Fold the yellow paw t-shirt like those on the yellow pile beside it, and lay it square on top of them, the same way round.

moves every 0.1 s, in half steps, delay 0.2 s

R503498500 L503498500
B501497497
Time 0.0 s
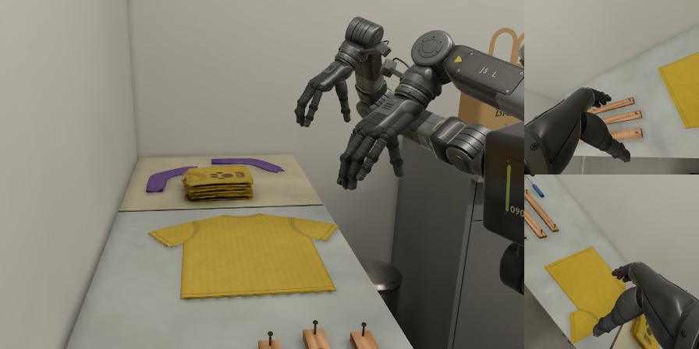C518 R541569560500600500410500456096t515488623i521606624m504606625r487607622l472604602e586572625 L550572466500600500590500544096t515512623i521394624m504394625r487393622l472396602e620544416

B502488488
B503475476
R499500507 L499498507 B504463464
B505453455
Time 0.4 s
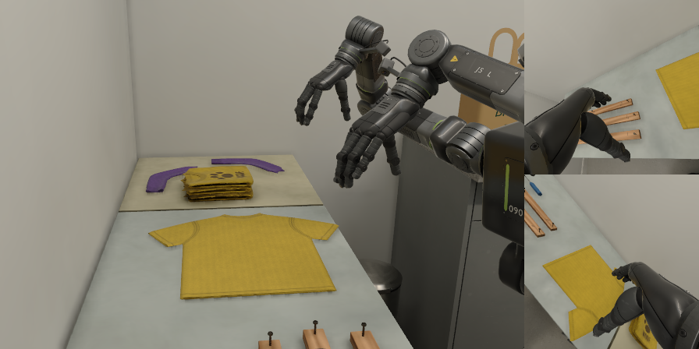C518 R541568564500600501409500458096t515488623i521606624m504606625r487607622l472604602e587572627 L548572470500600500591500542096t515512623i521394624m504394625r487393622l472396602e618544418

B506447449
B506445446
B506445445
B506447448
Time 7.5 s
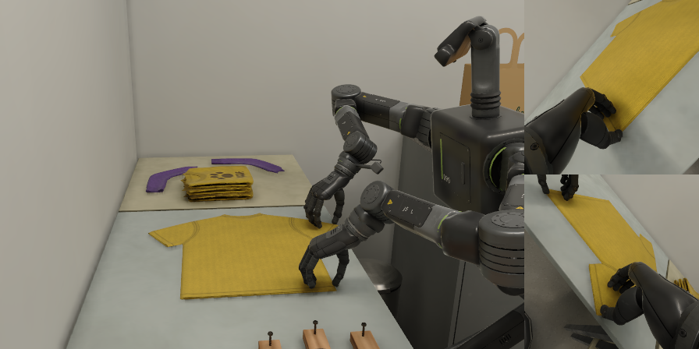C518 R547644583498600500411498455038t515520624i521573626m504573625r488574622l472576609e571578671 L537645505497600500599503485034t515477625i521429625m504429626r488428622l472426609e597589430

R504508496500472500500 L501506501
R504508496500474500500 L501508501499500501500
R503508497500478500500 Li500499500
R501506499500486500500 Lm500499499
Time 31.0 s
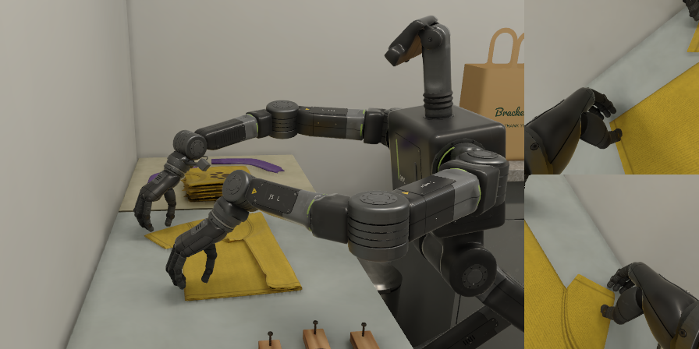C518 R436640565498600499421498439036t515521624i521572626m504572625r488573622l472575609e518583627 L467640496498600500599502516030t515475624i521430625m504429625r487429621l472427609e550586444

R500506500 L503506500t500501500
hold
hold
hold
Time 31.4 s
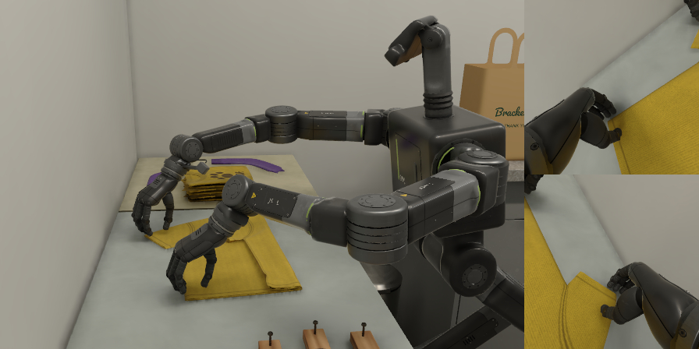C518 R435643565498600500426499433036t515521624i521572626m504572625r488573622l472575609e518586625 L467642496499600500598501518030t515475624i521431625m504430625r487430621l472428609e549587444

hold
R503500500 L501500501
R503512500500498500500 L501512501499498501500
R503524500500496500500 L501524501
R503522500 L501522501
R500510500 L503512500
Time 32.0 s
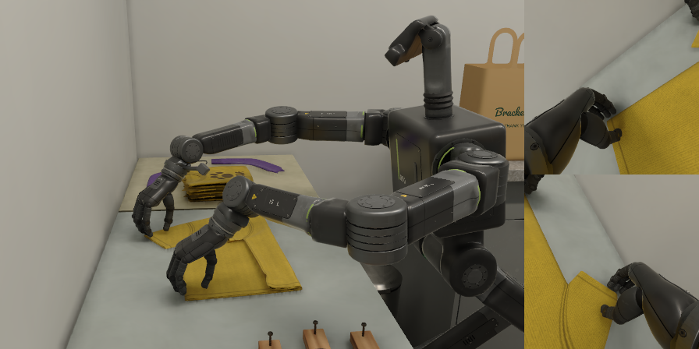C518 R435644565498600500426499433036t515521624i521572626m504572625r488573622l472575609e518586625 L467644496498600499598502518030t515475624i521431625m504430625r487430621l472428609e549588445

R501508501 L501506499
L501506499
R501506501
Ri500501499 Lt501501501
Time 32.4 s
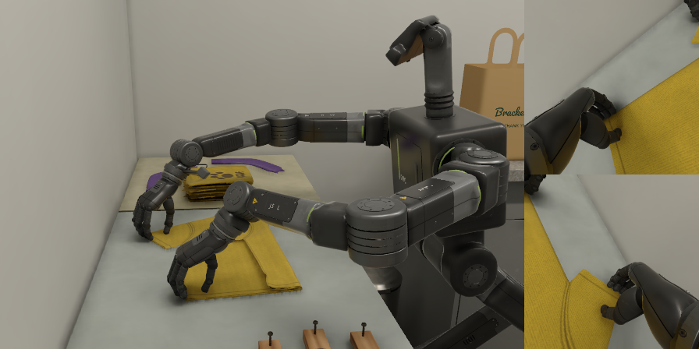C518 R435646565498600500427498432036t515521624i521572626m504572625r488573622l472575609e518588624 L467646496498600499598502518030t515475624i521431625m504430625r487430621l472428609e549589445

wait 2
Lt501502500
Rt501501500
hold
Ri500501500r500497500l500497500 Lt501496500i500502500m500501500r500505500l500504500
R503504503t501513498i500496500m500497500r500495500l500495500 L503504500t502483496i500508498m500504499r500506500l500505500
R504504504t502526493i500488498m500493498 L506504500t503469489i499515495m500508497
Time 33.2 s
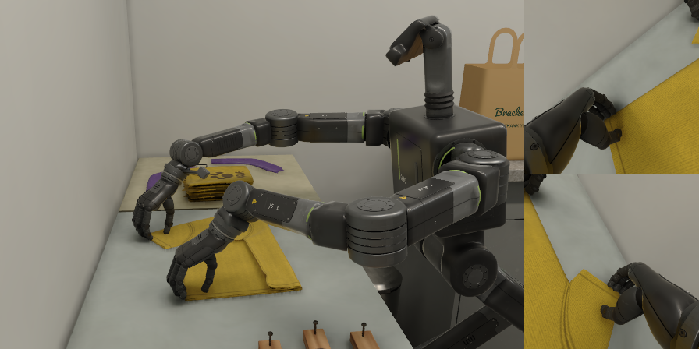C518 R435646565498600500427499432037t515521624i521573625m504572625r488572622l472575609e517588623 L467646496498600499598502519030t515476624i521431625m504430625r487430621l472428609e549589445

R506502506t504538485i499480495m500489497 L506504500t505463483i499520493m500511496r500503500l500503500
R506502506t504533485i499481494m500489497r500496500l501496500 L506500500t503475487m500509497r500503500l500503500
R509498505t502515494i500489497r500495500l501495500 L507498501t502487494i500511497m500505499r500503500l500504500
R507500504t501506499i500491498m500496500r500494500l500494500 L507500501t502491497m500505499r500504500l500504500
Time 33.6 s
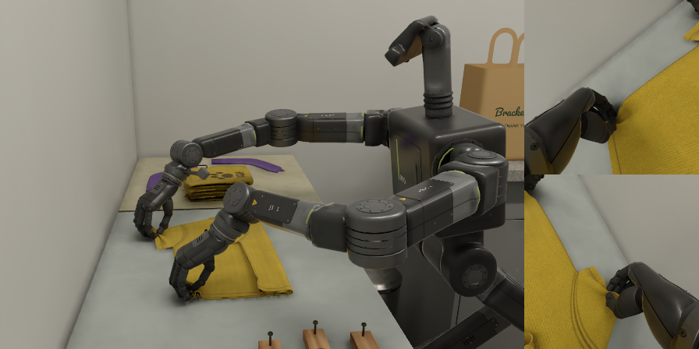C518 R435646565498600500427499432000t517547617i521561623m504563623r488568622l472570609e518589624 L468647496498600499598502519000t516451616i520441623m504438622r487436621l472434609e549590445

R507500504t500500501i500492499m500498501r500495500l500495500 L507502501t501496500i500509498m500504500l500504500
R504502504t499498501i499493498r500497500 Lt500499501i500508498r500504500l500504500
R506504506t499492504i500497500m500501501r500501500l500501500 L507504501t500503502i500505499m500502501r500504500
R506504506t498486505i500500501m500502501r500503500l500503500 Lt500504502i499504499r500502500
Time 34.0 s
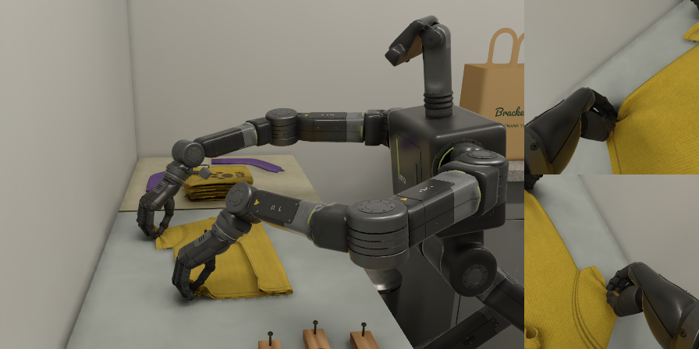C518 R436646566498600500427498432000t517548618i521562625m504560624r488561622l472563609e518588626 L468646496498600499598502519000t516449617i521442624m504441623r487440622l472439609e550590444

R506504506t498485505i500502501m500503502 L507504501t499509504i499500500m500499501r500499500l500499500
R506506506i500501501m500501502r499500500l500500499 L506504503t499513505i500497502m500498502r500497500l500497500
R506506506t500492502r500499500l500499500 L507506501t499514505i500496502r500497500
R506506506t500499500i500498499r500495500l500496500 L507506501t499510504i500496501m500498501r500501500l500501500
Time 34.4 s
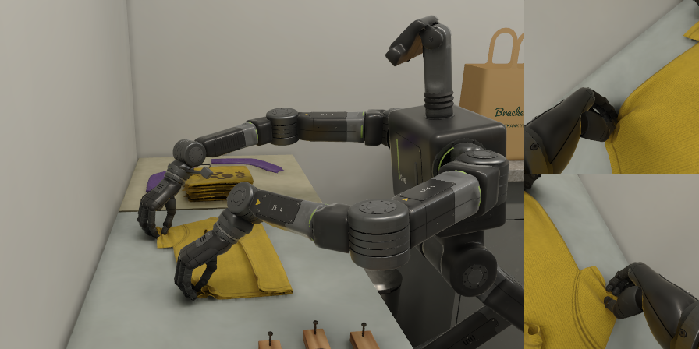C518 R437646566498600499427498432010t515536623i521562625m504561624r488563622l472565609e518588627 L469646496497600499598503519000t516454620i520443624m504442624r487442622l472440609e550590444

R506508506t501510497i500493498m500498499r500494500l500495500 L507508501t500501501i500501499m500501499r500504500l500504500
R506506506t502522492i500488496m500495498 L507508501t501494498i500506498m500503498
R507506507t504532485i499483493m501492496 L507506501t502488495i500510497m500505498
Rt504530483i499483492m501492497l500499500 L507504501t503480490i499513495m500507497
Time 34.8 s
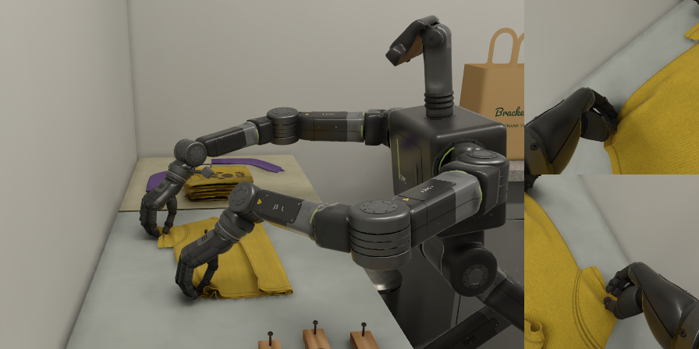C518 R437646567498600500427498432004t516540622i521558624m504559624r487558622l472560609e518588628 L470646496497600499598503519000t515456621i521441624m504441625r487443622l472441609e550590444

R506504506i499481492r500499500l500498500 Lt503480489i499513495m501507498
R506504506t505529482i499480491m500492497 L507502501t505476485i499517492m501507497r500501500l501501500
R507504507i498479491r500498500l500498500 L507504501t505478487l501502500
R507504507t505529483m500491497l500498500 L507504501t505477486i500519492m500507497r500502500
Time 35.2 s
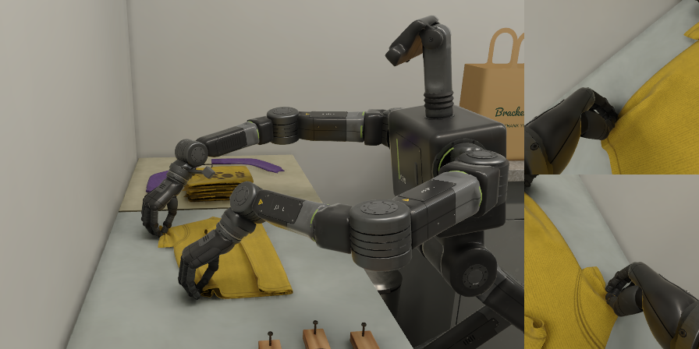C518 R438646567498600500427498432000t516545621i522559624m505557623r487556622l472558609e519588630 L471646497497600499598503518000t514449619i520443624m504445623r487444622l472442609e550590443

Ri501478491 L506504500t506477485i500519491
R506504506r500499500 L507504501t505477485i497519491m500508497l500501500
Rt506529482i500477490m501490496r500499500l500499500 Lt503487491i495508496r500502500l500502500
Rt505528483i494481491m501489496r500498500l500498500 L503500500t503493496i496504499m500504499
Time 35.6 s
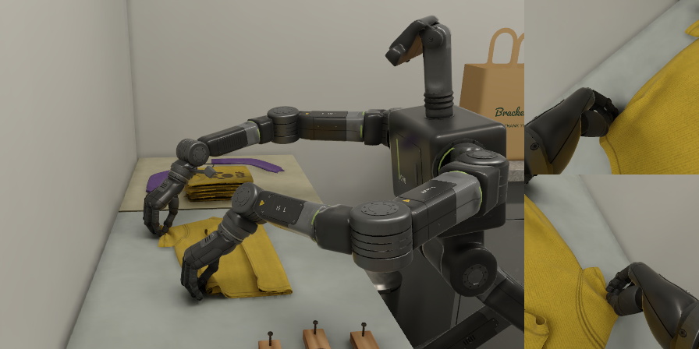C518 R438646568498600499427498432000t515547620i524558625m504557624r487554622l472556609e519588631 L471647497498600499598502519000t517435612i524455619m504449622r487446622l473444609e551590443

R503506503 L500502500i497506498
Ri499478490 Lt505493496i499509495r500501500l500501500
Li499510495m501504499
Lt506492495
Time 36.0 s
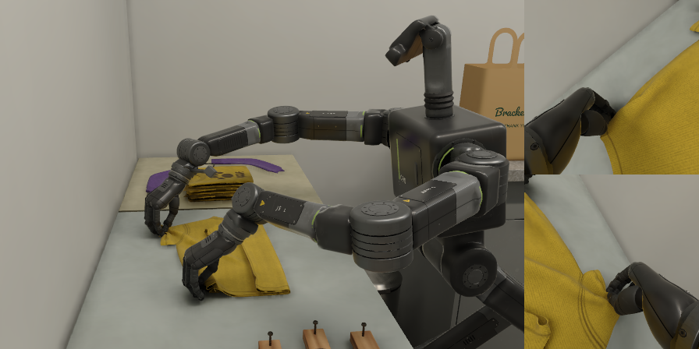C518 R439646568498600500427498432000t514549620i519558625m504558625r487553622l472554609e519588631 L472647497498600499598502519000t513433611i520454621m503451621r487448621l473446609e551590443

Rt506528483r500499500
Rm500488495 Lr500501500l500501500
Lt505493495i498508496
Ri499477489m500487494 L501500501t503501501i498504498m501501500r500499500l500499500
Rl500499500 L500498500t502517509i500495502m500496502r500495500l500495500
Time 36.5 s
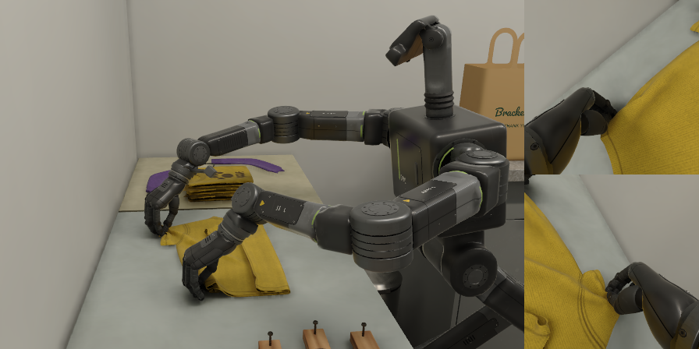C518 R439646568497600500427498432000t515549620i521558625m504558625r487552622l472554609e519588631 L472647497498600499598502519000t515433611i522456620m504451621r487449621l473447609e551590443

L497496500501502501500t501530513i501487505m500491504r500492500
L494494500t501530513l500494500
Ri499476489 L493492499t501533513i501486504m500489503r500494500l500493500
L493490499500502503500t501530513i500490503m500492503r500499500l500497500
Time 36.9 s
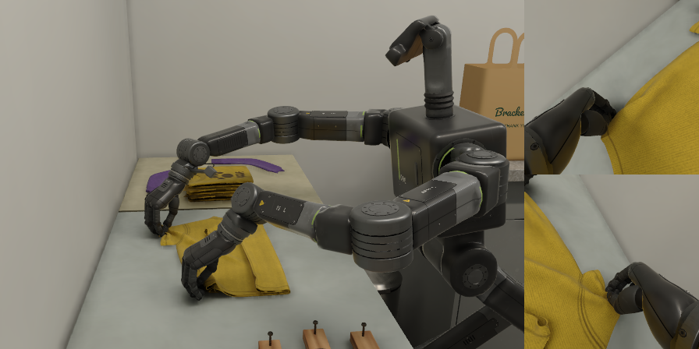C518 R439646568498600500427498432000t515549620i521558625m504557625r487551622l472553609e519588631 L471647497498600500598503518000t514435612i521452622m503450622r487444621l473443609e551590443

L491490497t501535513i500485503m500489503r500495500l500494500
L491490497t501530512i500489503m500493502r500500501l500501500
L489490497t501535512i500484503m500489502r500495500l500495500
L487490499500502503500t500531513i502487503m501493502r500501500l500501500
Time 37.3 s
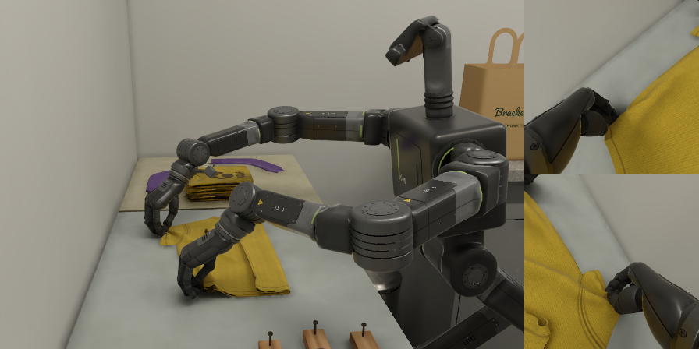C518 R439646568498600500427498432000t515549620i520558626m504557625r487551622l472553609e519588631 L469646496496600500599504517000t514436612i521452621m503447623r487439621l473436609e551590443

L484490499t499536514i503480504m500488503r500496500l500495500
L483490498t499533514i502483504m500493502r500501500l500501500
L483488498499502501500t499537513i502479504m500488502r500495500l500495500
L486488497t500529508i501485502m501490501r500494500l500494500
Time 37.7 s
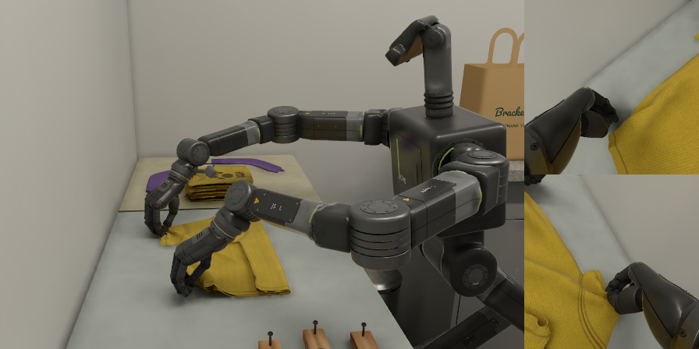C518 R439646568498600500427498432000t515549620i520558626m504557625r487551622l472553609e519588631 L466644495495600500599505516000t514442615i522448621m503442624r487436622l472434609e550590444

L487486496500502503500t501512501i500492500
L489488497500500503500i499497500
L493490496t501501499
Li499501501
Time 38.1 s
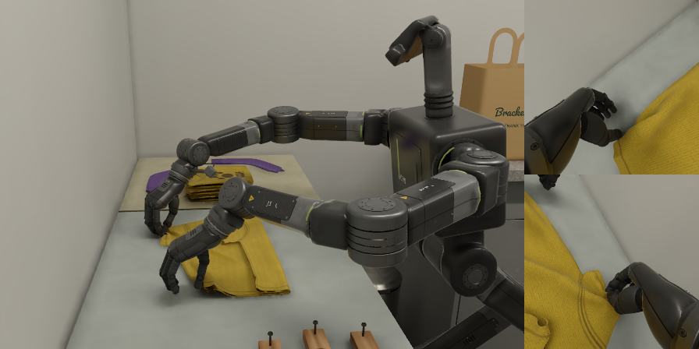C518 R439646568498600499427498432000t515549620i520558626m504557625r487551622l472553609e519588631 L463642495494600500599506515032t513477626i523429624m504431625r487431622l472428609e549589445

Li499501501
hold
Lt501499500i499501501
R503500503500504500500 L501496501t501500500r500499500
R504488504500508500500 L501492501i499500500
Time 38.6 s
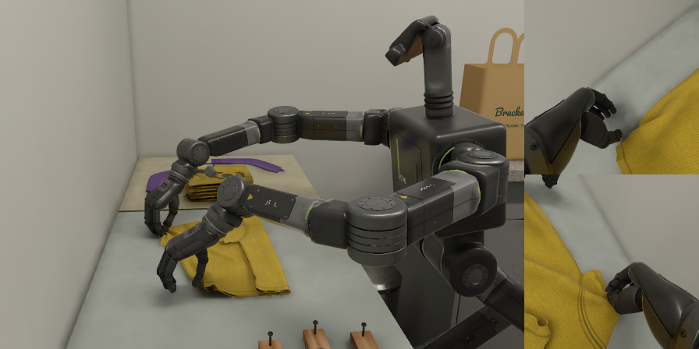C518 R439646568498600500427498432000t515549620i520558626m504557625r487551622l472553609e519588631 L462641494494600499599506515032t514477625i522430625m504430625r487430622l472428609e549589445

R506476503499512501500 L500486503t501501500i500499500m500499500r500498500l500498500
R509466503500512503500t506528482r500499500 L502482504
R510462501499512504500 L502480504500500503500t500502500i500498500m500497500r500498500l500497500
R511464503499514504500 L503480506i500498500m500498500
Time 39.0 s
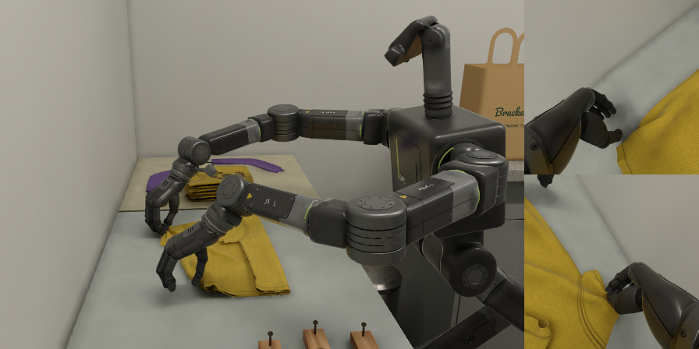C518 R439645568498600500424498435000t515549620i520558626m504557625r487551622l472553609e520586633 L462640494494600499599506515031t515477625i521430625m504430625r487429622l472428609e549588445

R514466503499514504500 L502480504t500503500i500497500m500497500r500498500l500498500
R516466501500512503500 L500480508r500498500
R517466502500512503500 L500482508t500503500i500497500m500497500r500497500l500497500
R518470504499512504500e507472513 L502484510e493488507
